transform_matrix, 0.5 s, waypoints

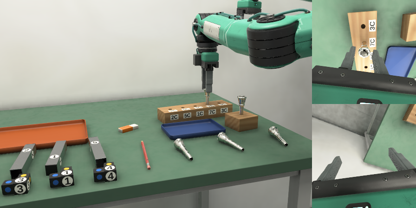R 667 -27 267, 2 3 -100, 8 100 4, 110. L 675 271 100, 0 0 -100, -71 71 0, 39. Camera 140 1192 319, 62 -75 -25, -78 -63 -3
right matrix: -0.996 0.082 0.017 0.667 0.082 0.996 0.034 -0.027 -0.014 0.035 -0.999 0.267; gripper: 0.110
left matrix: -0.709 -0.706 0.001 0.675 -0.706 0.709 0.002 0.271 -0.002 0.001 -1.000 0.100; gripper: 0.039

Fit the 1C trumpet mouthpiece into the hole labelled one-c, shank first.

right matrix: -0.997 0.081 0.017 0.666 0.082 0.996 0.034 -0.028 -0.014 0.035 -0.999 0.267
left matrix: -0.709 -0.706 0.000 0.582 -0.706 0.709 0.003 0.301 -0.002 0.002 -1.000 0.131
